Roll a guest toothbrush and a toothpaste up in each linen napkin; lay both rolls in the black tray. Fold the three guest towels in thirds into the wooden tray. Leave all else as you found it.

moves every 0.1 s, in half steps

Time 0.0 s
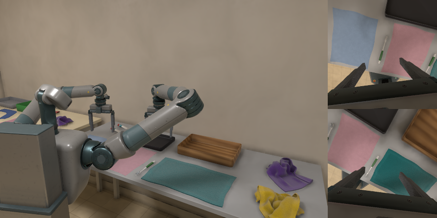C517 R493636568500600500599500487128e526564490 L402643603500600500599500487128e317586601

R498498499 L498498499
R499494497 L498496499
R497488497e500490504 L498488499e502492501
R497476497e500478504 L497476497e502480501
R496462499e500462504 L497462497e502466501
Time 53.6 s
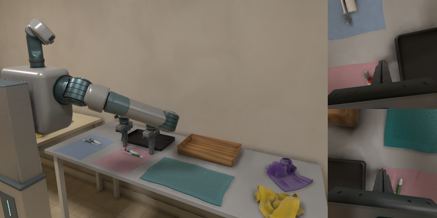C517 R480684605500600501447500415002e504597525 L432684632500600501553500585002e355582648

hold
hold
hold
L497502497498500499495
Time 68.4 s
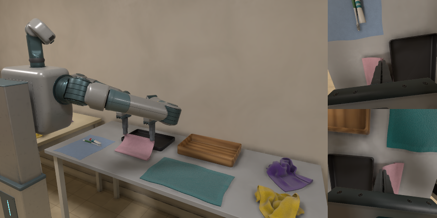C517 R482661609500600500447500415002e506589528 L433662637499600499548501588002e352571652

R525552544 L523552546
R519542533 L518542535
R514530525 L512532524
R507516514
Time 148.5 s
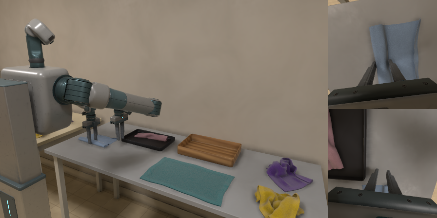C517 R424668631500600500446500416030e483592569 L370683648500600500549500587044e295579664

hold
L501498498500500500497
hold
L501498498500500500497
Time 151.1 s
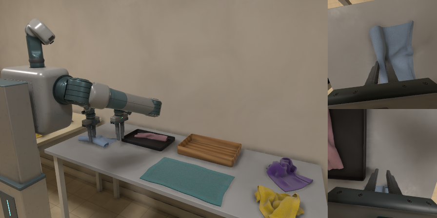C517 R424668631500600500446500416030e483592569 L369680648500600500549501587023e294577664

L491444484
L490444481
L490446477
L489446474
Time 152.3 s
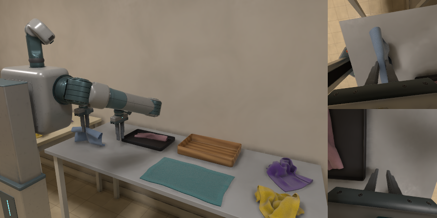C517 R424668631500600500446500416030e482592569 L363655635500600500549500587023e287564665

L482456465
L484462466
L488468471
L489476479
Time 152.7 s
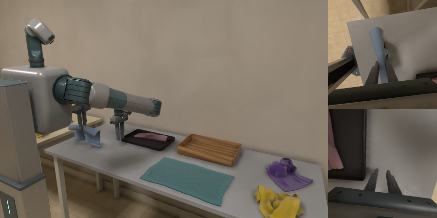C517 R424668631500600500446500416030e482592569 L360650631500600500549500587023e286561665

hold
L497492492
hold
hold
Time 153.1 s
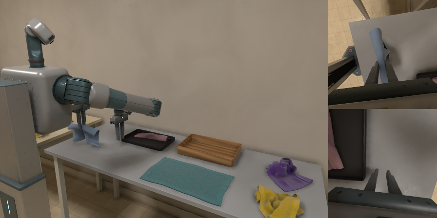C517 R424668631500600500446500416030e482592569 L360648630500600500549500587023e286560665

hold
hold
hold
hold
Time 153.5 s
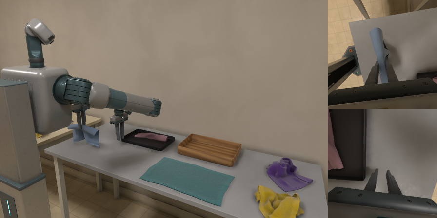C517 R424668631500600500446500416030e482592569 L360648630500600500549500587023e286560665

L503506503
L506514511497500501500
L512522520495500502500
L514526525494500504500e510508502
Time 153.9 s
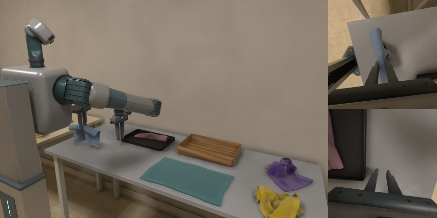C517 R424668631500600500446500416030e482592569 L361651632499600498549502587023e286561665

L517524528494500504500
L517520528494500504500
L516518530492500503500
L516516530492500503500
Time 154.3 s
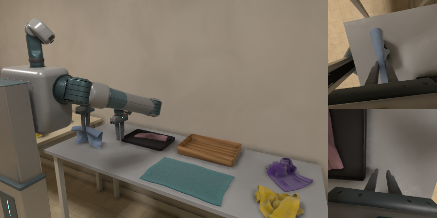C517 R424668631500600500446500416030e482592569 L363655637496600494549507587023e288562665

L517514533492500503500
L518512531491500505500
L518514531490500504500
L518516531490500504500
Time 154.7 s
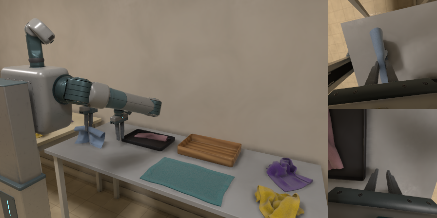C517 R424668631500600500446500416030e482592569 L366657642494599488548513587023e291564665

L520518531490500504500
L519520533490500504500
L519524533489500506500
L517530533489500506500
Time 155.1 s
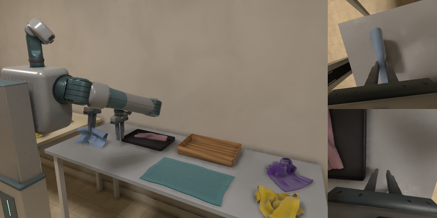C517 R424668631500600500446500416030e482592569 L369661648491598482548520585023e295567665

L517532533489500506500
L519534533489500506500
L519534533489500506500
L518536531489500506500
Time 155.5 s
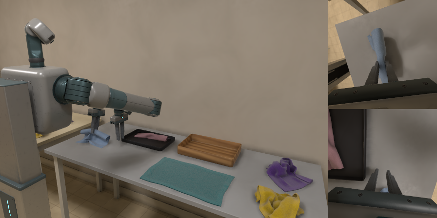C517 R424668631500600500446500416030e482592569 L372667653487596475547528584023e301571665

L518534531489500506500
L516532530489500506500
L516530530489500506500
L516530530489500506500
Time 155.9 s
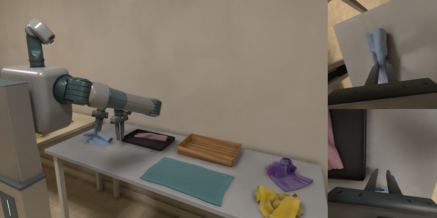C517 R424668631500600500446500416030e482592569 L375672659483593468546536582023e308576664

L518532531489500506500
L518532531489500506500
L516530530489500506500
L514528525489500506500
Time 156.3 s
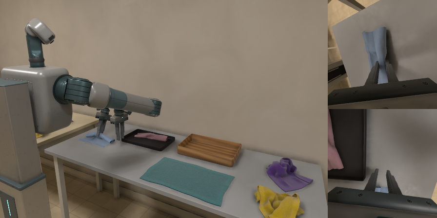C517 R424668631500600500446500416030e482592569 L378678664480590462544543579023e317581662

L512520520491500505500
L507516514494500504500
hold
L503502503
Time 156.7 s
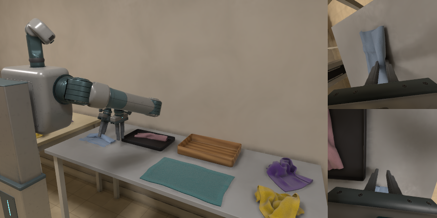C517 R424668631500600500446500416030e482592569 L379681666478588458543547577023e324585660

hold
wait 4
L498498499
hold
hold
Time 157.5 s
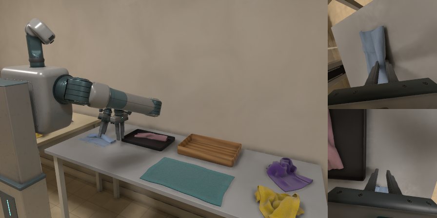C517 R424668630500600500446500416030e482592569 L380681667478588459543547577023e325585659

hold
L497496497
L496496494500500500517
L495492491
L494488493
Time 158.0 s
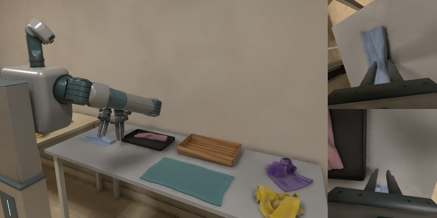C517 R424668630500600500446500416030e482592569 L379680666478588459543547577040e324585660

L498478499503500497500
L502464505508500497500
L505456509514500493500
R496498499 L504456510516500491500e474458516
